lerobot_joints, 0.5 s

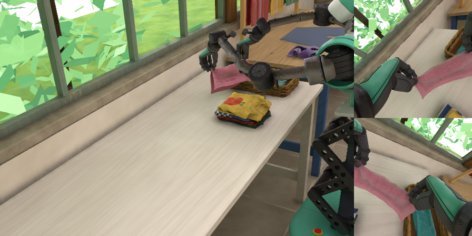R joints 108 29 -98 88 63 -74 86, 623 -64 194, 5 12 -99, 95 -31 0, 0, tips 15 44 122, 19 58 125, 4 59 126, -12 52 122, -27 53 110. L joints 79 21 -48 62 59 -73 10, 692 106 195, -5 -14 -99, -94 35 0, 0, tips 18 -44 122, 20 -59 126, 4 -53 124, -12 -51 122, -28 -53 109. Torso joints 237. Base. Camera -367 1682 880, 57 -69 -45, -79 -61 -7
{"right_j1.pos": 107.7, "right_j2.pos": 28.6, "right_j3.pos": -98.2, "right_j4.pos": 88.2, "right_j5.pos": 62.8, "right_j6.pos": -73.6, "right_j7.pos": 85.7, "right_grip.pos": 0, "right_thumb_x.pos": 14.9, "right_thumb_y.pos": 43.8, "right_thumb_z.pos": 122.2, "right_index_x.pos": 19.3, "right_index_y.pos": 58.2, "right_index_z.pos": 125.4, "right_middle_x.pos": 4.3, "right_middle_y.pos": 58.9, "right_middle_z.pos": 126.0, "right_ring_x.pos": -12.2, "right_ring_y.pos": 51.6, "right_ring_z.pos": 121.5, "right_little_x.pos": -27.0, "right_little_y.pos": 53.1, "right_little_z.pos": 109.5, "left_j1.pos": 79.3, "left_j2.pos": 21.4, "left_j3.pos": -47.8, "left_j4.pos": 61.9, "left_j5.pos": 58.6, "left_j6.pos": -72.5, "left_j7.pos": 10.1, "left_grip.pos": 0, "left_thumb_x.pos": 17.8, "left_thumb_y.pos": -44.5, "left_thumb_z.pos": 122.1, "left_index_x.pos": 20.0, "left_index_y.pos": -58.8, "left_index_z.pos": 126.0, "left_middle_x.pos": 4.3, "left_middle_y.pos": -53.5, "left_middle_z.pos": 123.7, "left_ring_x.pos": -12.3, "left_ring_y.pos": -50.9, "left_ring_z.pos": 121.6, "left_little_x.pos": -27.8, "left_little_y.pos": -52.7, "left_little_z.pos": 109.4, "t1.pos": 237.0, "forward.pos": 0.0, "left.pos": 0.0, "turn_left.pos": 0.0}

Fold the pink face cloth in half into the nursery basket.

{"right_j1.pos": 110.1, "right_j2.pos": 28.6, "right_j3.pos": -99.5, "right_j4.pos": 96.1, "right_j5.pos": 62.6, "right_j6.pos": -85.3, "right_j7.pos": 103.3, "right_grip.pos": 0, "right_thumb_x.pos": 18.2, "right_thumb_y.pos": 65.6, "right_thumb_z.pos": 111.2, "right_index_x.pos": 19.9, "right_index_y.pos": 42.6, "right_index_z.pos": 119.2, "right_middle_x.pos": 4.4, "right_middle_y.pos": 48.8, "right_middle_z.pos": 121.6, "right_ring_x.pos": -12.2, "right_ring_y.pos": 51.6, "right_ring_z.pos": 121.5, "right_little_x.pos": -27.0, "right_little_y.pos": 53.0, "right_little_z.pos": 109.5, "left_j1.pos": 83.2, "left_j2.pos": 14.4, "left_j3.pos": -46.4, "left_j4.pos": 49.0, "left_j5.pos": 66.2, "left_j6.pos": -72.5, "left_j7.pos": -10.0, "left_grip.pos": 0, "left_thumb_x.pos": 18.6, "left_thumb_y.pos": -66.4, "left_thumb_z.pos": 111.0, "left_index_x.pos": 20.3, "left_index_y.pos": -41.1, "left_index_z.pos": 118.6, "left_middle_x.pos": 4.3, "left_middle_y.pos": -49.1, "left_middle_z.pos": 121.1, "left_ring_x.pos": -12.3, "left_ring_y.pos": -50.4, "left_ring_z.pos": 121.6, "left_little_x.pos": -27.8, "left_little_y.pos": -52.6, "left_little_z.pos": 109.4, "t1.pos": 236.5, "forward.pos": 0.0, "left.pos": 0.2, "turn_left.pos": 0.0}
